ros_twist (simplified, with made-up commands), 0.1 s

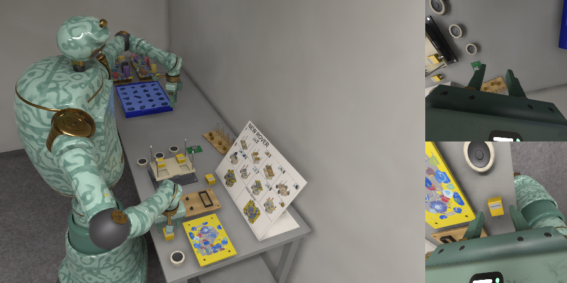R 325 -267 64, -2 13 -99, -97 -22 -1, 56. L 371 371 225, 1 0 -100, 26 96 0, 45. Base. Camera 326 -1008 1008, 15 79 -59, 99 -14 6

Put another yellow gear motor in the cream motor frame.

right_twist: {linear: {x: 0.004, y: 0.004, z: -0.005}, angular: {x: 0.00, y: 0.00, z: 0.00}}
right_gripper: {position: 0.056}
left_twist: {linear: {x: 0.000, y: 0.000, z: 0.000}, angular: {x: 0.00, y: 0.00, z: 0.00}}
left_gripper: {position: 0.045}
cmd_vel: {linear: {x: 0.000, y: 0.000}, angular: {z: 0.00}}
